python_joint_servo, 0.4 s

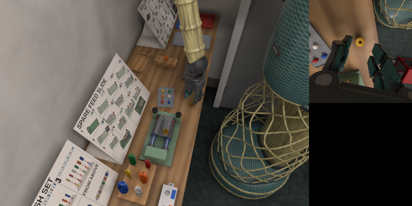R joints 122 1 23 131 -108 -20 85, 476 -60 80, 0 0 -100, -59 81 0, 46. Torso joints 766. Base. Camera 694 617 1021, -2 -58 -82, -99 11 -5
arm.servo_j([2.137, 0.013, 0.401, 2.290, -1.882, -0.357, 1.487])
arm.gripper.move(0.046)
torso.move(0.766)
base.move(0.000, 0.000, 0.000)

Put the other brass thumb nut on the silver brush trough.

arm.servo_j([2.129, 0.015, 0.392, 2.295, -1.920, -0.359, 1.465])
